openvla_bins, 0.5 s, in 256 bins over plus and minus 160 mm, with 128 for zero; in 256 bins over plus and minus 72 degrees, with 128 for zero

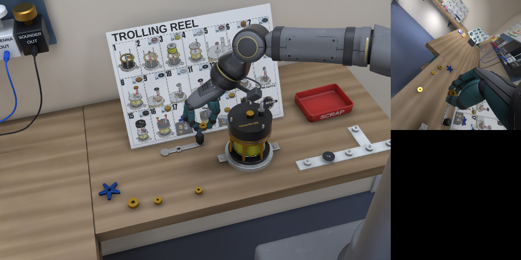R 17 -10 958, 7 70 71, -99 13 -3, 10, tips 13 27 104, 21 49 105, 6 51 104. Base. Camera 1658, -6 -71 -70

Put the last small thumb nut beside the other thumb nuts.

102 193 150 130 156 156 0 128 128 128 128 128 128 128 128 128 128 128 128
